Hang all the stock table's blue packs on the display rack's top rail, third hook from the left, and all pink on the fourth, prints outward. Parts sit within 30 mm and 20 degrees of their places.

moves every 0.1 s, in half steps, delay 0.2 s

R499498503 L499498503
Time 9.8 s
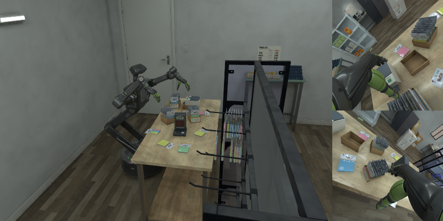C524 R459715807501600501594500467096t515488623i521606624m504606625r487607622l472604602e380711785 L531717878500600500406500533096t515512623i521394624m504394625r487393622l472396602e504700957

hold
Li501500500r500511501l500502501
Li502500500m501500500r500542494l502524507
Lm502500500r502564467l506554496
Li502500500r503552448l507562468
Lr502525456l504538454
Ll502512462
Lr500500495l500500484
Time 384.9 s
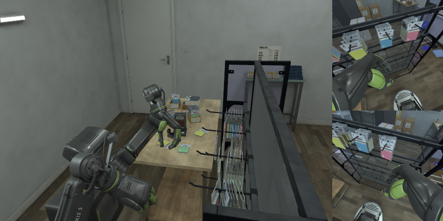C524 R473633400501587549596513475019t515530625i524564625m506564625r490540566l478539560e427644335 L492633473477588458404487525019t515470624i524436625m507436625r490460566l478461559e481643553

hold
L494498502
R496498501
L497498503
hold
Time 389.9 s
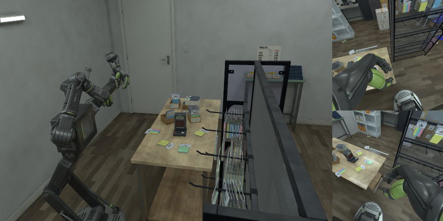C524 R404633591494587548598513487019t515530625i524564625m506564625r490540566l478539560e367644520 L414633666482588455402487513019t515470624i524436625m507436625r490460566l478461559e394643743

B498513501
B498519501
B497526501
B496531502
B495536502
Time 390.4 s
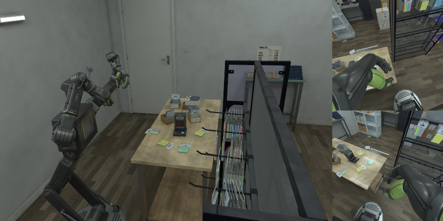C524 R404634596494587549598514488019t515530625i524564625m506564625r490540566l478539560e368644529 L414633671482588456402486513019t515470624i524436625m507436625r490460566l478461559e393644752

B495540502
B495544502
B494548503
B493552503
B493556503
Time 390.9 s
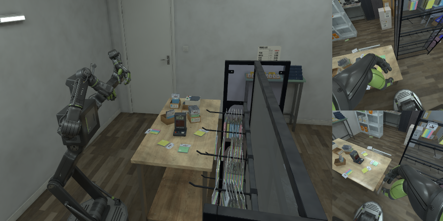C524 R405633616494587548598513488019t515530625i524564625m506564625r490540566l478539560e368644546 L414633691482588455402486512019t515470624i524436625m507436625r490460566l478461559e393643769

B493558503
B492562503
B492563503
B492565504
B492565504
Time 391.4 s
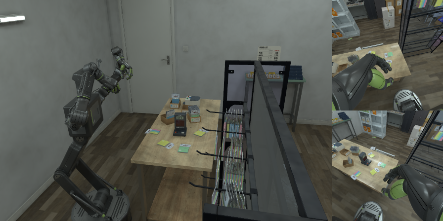C524 R405633652493587548599513489019t515530625i524564625m506564625r490540566l478539560e370644585 L413633727483588455402486511019t515470624i524436625m507436625r490460566l478461559e391643808

B492566503
B492564503
B492563504
B492563504
B492561503
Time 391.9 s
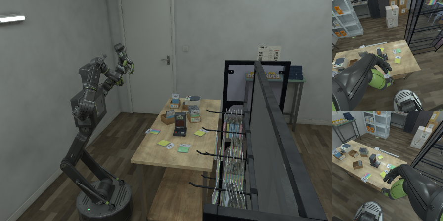C524 R405633689493587548599514491019t515530625i524564625m506564625r490540566l478539560e371644620 L412633764483588455401486510019t515470624i524436625m507436625r490460566l478461559e389643844

B492559503
B493555503
B494552503
B494548502
B494544502
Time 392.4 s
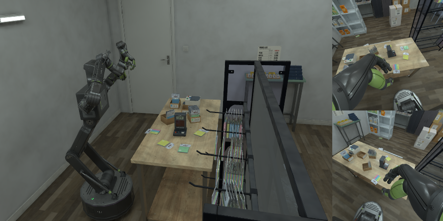C524 R405633722492587548599513492019t515530625i524564625m506564625r490540566l478539560e371644652 L411633797484588454401486508019t515470624i524436625m507436625r490460566l478461559e387643876

B495540502
B496535502
B496530502
B497524501
B498519501
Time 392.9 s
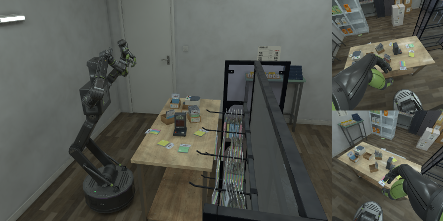C524 R404633745492587548599513493019t515530625i524564625m506564625r490540566l478539560e371644673 L410633820484588454401486508019t515470624i524436625m507436625r490460566l478461559e385643897

B498513501
B499507501
hold
hold
hold
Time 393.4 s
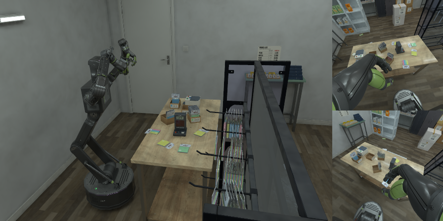C524 R404633753491587548599513493019t515530625i524564625m506564625r490540566l478539560e371645680 L409633828485588454401486507019t515470624i524436625m507436625r490460566l478461559e384643904

hold
hold
R513504509500504502500 L517502507496494500500
R533510514500510504500 L543506507494486502500
R558518520500518506500 L571512509490476505500
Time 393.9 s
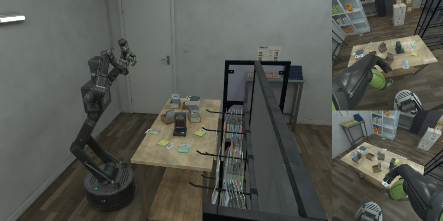C524 R404633752492587548599514493019t515530625i524564625m506564625r490540566l478539560e372644680 L410633827485588454401486507019t515470624i524436625m507436625r490460566l478461559e384644904

R574522525503522508500 L589516512486470503500
R585532532503526510500 L604524519486464503500
R587540536501528510500 L610532526488462505500e512520503
R587544538498530506500 L609540532488460503500e510520503
R585548538498530504500 L605544536490460501500e512524503
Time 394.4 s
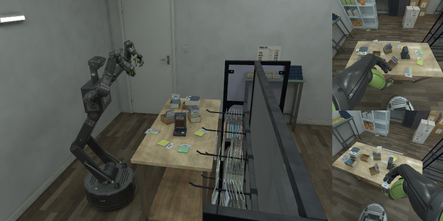C524 R423640759494586551594521475019t515530625i524564625m506564625r490540566l478539560e381643688 L433638831495582443403482483019t515470624i524436625m507436625r490460566l478461559e388649904

R581552536500528504500 L601550541492460503500e514524501
R579558534498528504500 L597554543494462502500
R575564537496528502500 L594560547498462500500
R571568539496528500500e538506549 L588566552500462500500
R567570539496528498500 L580570556502462500500
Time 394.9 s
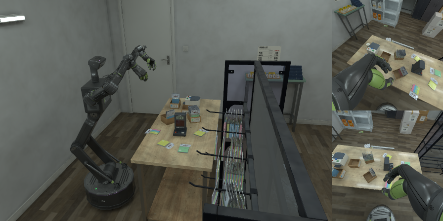C524 R447655769503587549583526450019t515530625i524564625m506564625r490540566l478539560e392645700 L463652841514577438416476452019t515470624i524436625m507436625r490460566l478461559e392655904

R563570540496526496500 L572572559504464500500
R559576540494526494500 L567576561506464498500
R555578542493524492500 L563578562506466498500
R549580545493524490500 L559580564508468497500e514522495
R546582547493522488500e531526570 L553582566512468497500e514520493
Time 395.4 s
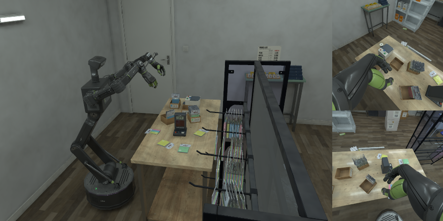C524 R466676780516589542568521430019t515530625i524564625m506564625r490540566l478539560e403649715 L485672858533579448436478426019t515470624i524436625m507436625r490460566l478461559e396662904

R538584551493520486500e527528572 L543584569514468497500e514524495
R530584554493518484500 L535586570516470497500
R524584558495518482500 L527588574518472497500
R520582559495516480500 L523588572520476497500
R515584545495510482500e520580561 L517590569518478499500
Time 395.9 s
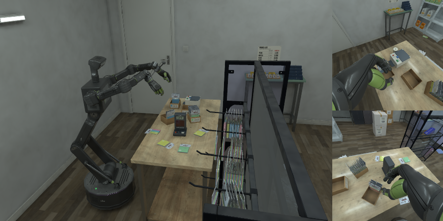C524 R478699794534589532555509417019t515530625i524564625m506564625r490540566l478539560e410658735 L499696878547583469460488409019t515470624i524436625m507436625r490460566l478461559e398669904

R512586523497506486500e518600531 L512590559514484499500
R510578497499504492500e513592509 L509584541508490497500
R509566481e508580495 L506572528504496498500
R507550479 L501554520
R503534486 L499538514
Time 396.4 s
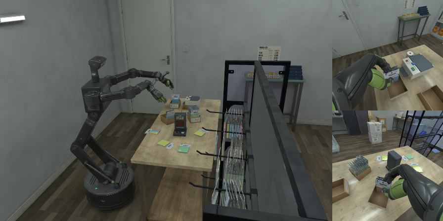C524 R483721801546585526549500413019t515530625i524564625m506564625r490540566l478539560e414680742 L504721895551585486474499404019t515470624i524436625m507436625r490460566l478461559e400678903

R499516492 L496520506
hold
hold
L498496498
R498498498
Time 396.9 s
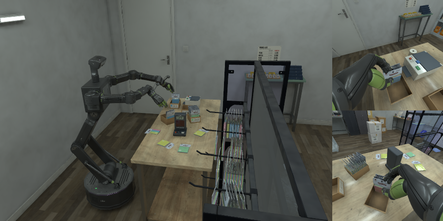C524 R484728799546585526550500413019t515530625i524564625m506564625r490540566l478539560e414683740 L505728898551585486474500404019t515470624i524436625m507436625r490460566l478461559e400681904

hold
R498498498 L498496496
R498498496 L498496496
L498496496
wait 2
R507510481 L497508512
R516524469 L498520524500498502500
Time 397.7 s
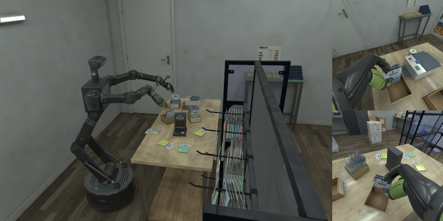C524 R484728799546585526550500413019t515530625i524564625m506564625r490540566l478539560e414684740 L505728897551585486474500404019t515470624i524436625m507436625r490460566l478461559e400681903

R514530469502502500500 L498526522
R507530481 L501524512
R503530488 L499524510
R503530490 L499524508
R503528488 L499524508
